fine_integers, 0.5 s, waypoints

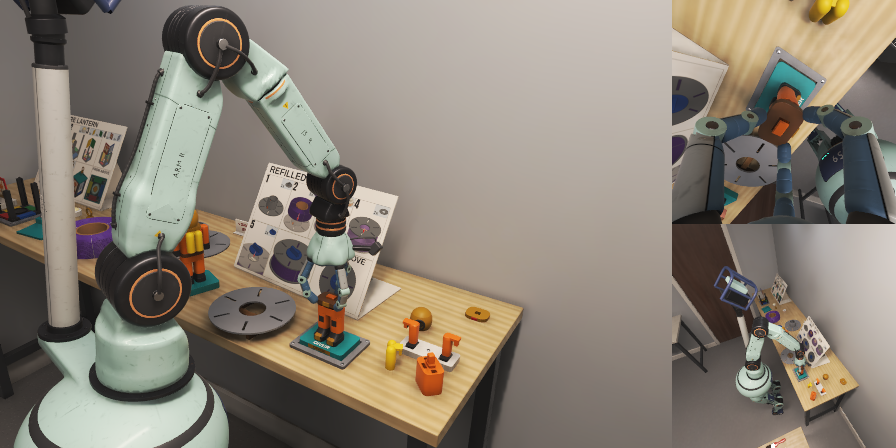R 343 -47 969, -1 0 -100, -98 -22 1, 48, tips 0 -31 146, 29 16 146, -28 17 146. Base. Camera -342 -753 1550, 65 65 -39, 71 -70 1
34264,-4708,96870,24459,-19592,-52,4803,0,-3064,14641,2861,1590,14594,-2809,1665,14619,0,0,0

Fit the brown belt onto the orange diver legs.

34253,-4708,96237,24462,-19592,-45,3333,0,-2365,14445,2135,1061,14332,-2063,1153,14360,-1,1,0
